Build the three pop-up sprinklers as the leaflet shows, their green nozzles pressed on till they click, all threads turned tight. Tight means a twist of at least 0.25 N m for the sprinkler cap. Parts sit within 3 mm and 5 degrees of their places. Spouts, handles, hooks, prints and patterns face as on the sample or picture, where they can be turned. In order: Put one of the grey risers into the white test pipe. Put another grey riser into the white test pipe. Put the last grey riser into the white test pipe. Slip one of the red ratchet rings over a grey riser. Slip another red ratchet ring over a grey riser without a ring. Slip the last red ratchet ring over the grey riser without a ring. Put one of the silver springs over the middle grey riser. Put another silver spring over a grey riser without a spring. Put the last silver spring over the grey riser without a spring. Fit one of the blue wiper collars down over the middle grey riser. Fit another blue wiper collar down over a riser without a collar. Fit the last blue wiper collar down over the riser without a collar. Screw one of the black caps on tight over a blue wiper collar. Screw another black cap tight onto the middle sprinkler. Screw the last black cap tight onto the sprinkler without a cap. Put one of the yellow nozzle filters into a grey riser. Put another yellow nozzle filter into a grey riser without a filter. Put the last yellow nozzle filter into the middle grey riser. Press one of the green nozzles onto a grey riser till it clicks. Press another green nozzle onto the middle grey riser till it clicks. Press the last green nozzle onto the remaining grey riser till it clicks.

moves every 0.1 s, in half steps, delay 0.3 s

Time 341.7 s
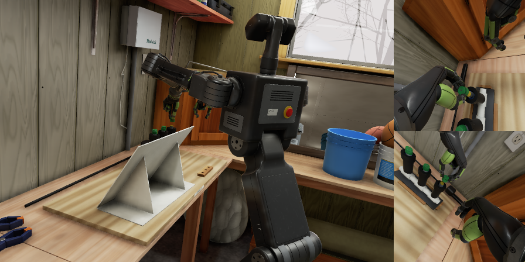C514 R518583687499600500402499520036t515521625i524572626m506572625r490540566l479539559e615540665 L477588668501600499527499404017t515469623i524436625m507438625r490458556l478458551e459516575

L499518494502500500500
L501518496
L500516498
L500512498
L501508496
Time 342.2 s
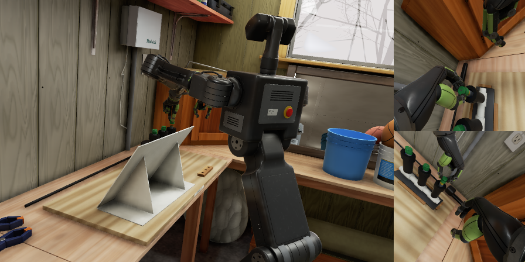C514 R518583688499600500402499521036t515521625i524572626m506572625r490540566l479539559e615540665 L477591667500600501527501404017t515469623i524436625m507438625r490458556l478458551e458517574

L501506496e505500507
L501508496
L501508496
L501510496
L501512496
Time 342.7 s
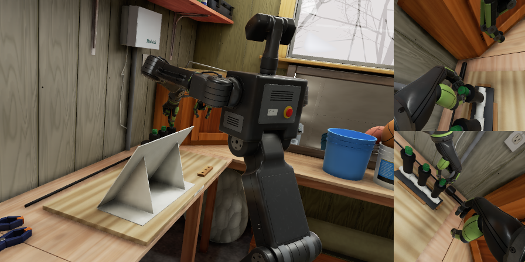C514 R518583688499600500402499520036t515521625i524572626m506572625r490540566l479539559e615540665 L477594667500600501527501404017t515469623i524436625m507438625r490458556l478458551e458519575

L501512494
hold
hold
L501512494t503485496i499507498m499508497l500500501
Lt504474490i498513496m499512494r500500501l501500501
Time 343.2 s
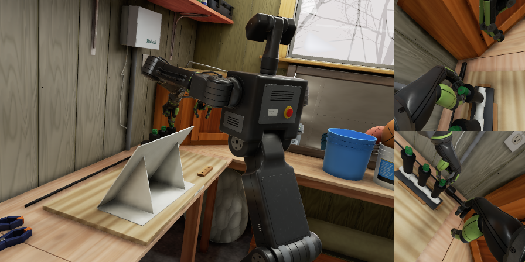C514 R518583688499600500402499520036t515521625i524572626m506572625r490540566l479539559e615540665 L477595667499600501527502404017t515469623i524436625m507438625r490458556l478458551e459519575

L501518494t505469487i497515495m499515493
L501522492i497516495r500499500
L501526492m499516493
L501530492l500500499
L501530490t504469486i498516494m500515493
L501534490
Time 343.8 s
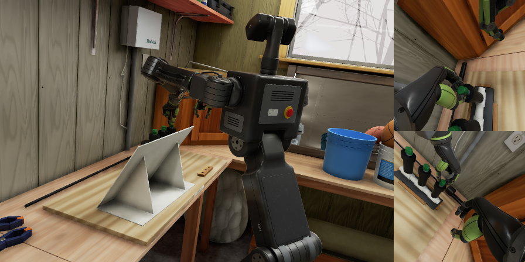C514 R518583687499600500402499520036t515521625i524572626m506572625r490540566l479539559e615540665 L477596667499600502527502404015t515467623i524436625m506438625r490457557l478458551e458520575

L501536490
hold
hold
L503528492
L501522494
L501512496
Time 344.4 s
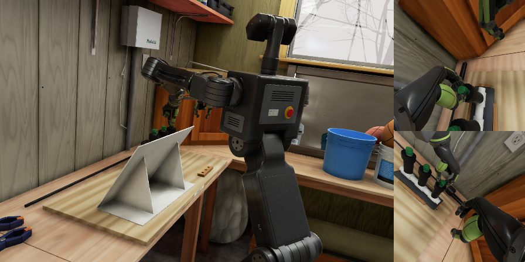C514 R518582687499600500402499520036t515521625i524572626m506572625r490540566l479539559e615540665 L477596667499600503528503404015t516467623i525436625m507438624r490457556l478458551e458521575

L503504496t502476491i497512496m499512495
L502500498t500492498i499504499m500504499
L500498498t500501500i500499500m500499500
L500498498t500503500i501497500m500496500
Lt500504500i500495500m500495500
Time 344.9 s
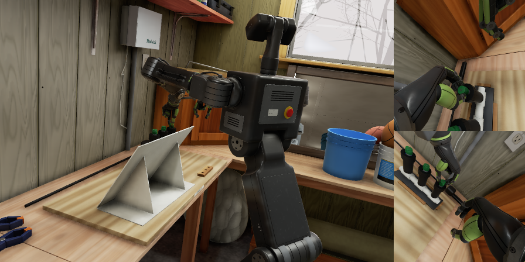C514 R518583688499600500402499520036t515521625i524572626m506572625r490540566l479539559e615540665 L477596667499600501528501404015t516468623i524437625m507438624r490457556l478458551e458520575

Li500496500m500496500
L501496496i500499500
Lt500502500m500499500r500501502l500501501
L501492496t500507500i500495500m500493500r500502506l501502505
L503472494t500510501i499491501m500491501r500501504l500501504
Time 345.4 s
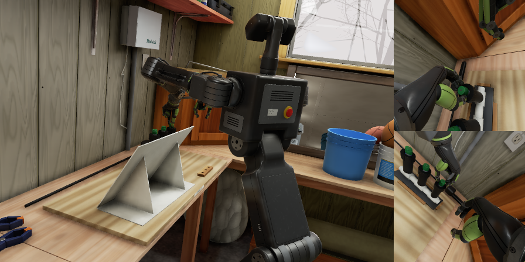C514 R518583688499600500402499521036t515521625i524572626m506572625r490540566l479539559e615540665 L477596667500600501527501404025t515472624i524432625m507433624r490457556l478458551e458520575

L506450487r500503504l501501506e499468492
L512434463498500500500r500502504e490452472
L515428440i500499500l501501504e481452455
L520428424498500498500m500499500l500500502e476454444
L522436420r500499502e478460442
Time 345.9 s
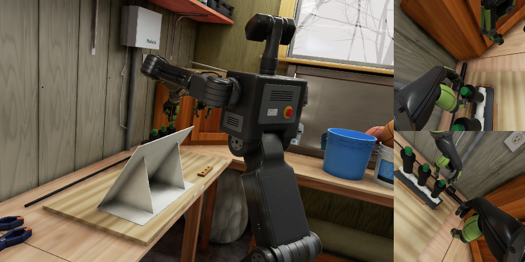C514 R518583688499600500402499520036t515521625i524572626m506572625r490540566l479539559e615540665 L478591666500600501527501404042t515482624i524424626m507425625r490459561l478460555e458517574

L519456430e485472453
L514480446
L509492469496500499500
hold
hold
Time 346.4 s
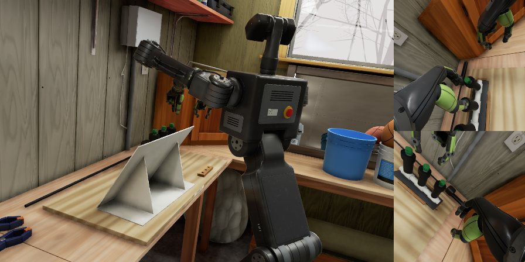C514 R518583687499600500402499520036t515521625i524572626m506572625r490540566l479539559e615540665 L483574648500600500527500404045t515483625i524423626m507423625r490460566l478461559e452505559

hold
hold
hold
hold
hold
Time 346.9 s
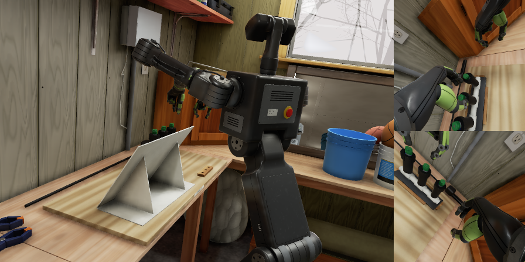C514 R518583688499600500402499520036t515521625i524572626m506572625r490540566l479539559e615540665 L484573645501600498527498404045t515483625i524423626m507423625r490460566l478461559e452504557

hold
hold
hold
hold
hold
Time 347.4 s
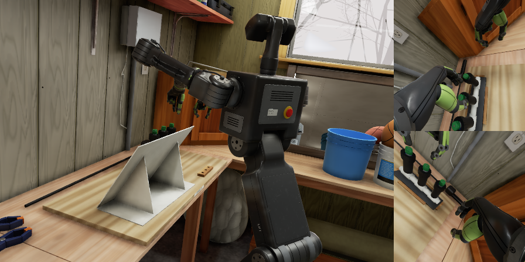C514 R518583688499600500402499520036t515521625i524572626m506572625r490540566l479539559e615540665 L484573645501600498527498404045t515483625i524423626m507423625r490460566l478461559e452504557

hold
hold
hold
hold
hold
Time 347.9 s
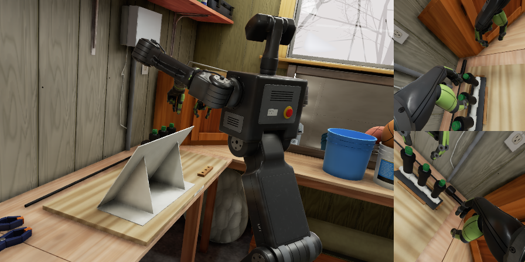C514 R518583688499600500402499520036t515521625i524572626m506572625r490540566l479539559e615540665 L484573645501600498527498404045t515483625i524423626m507423625r490460566l478461559e452504557

done
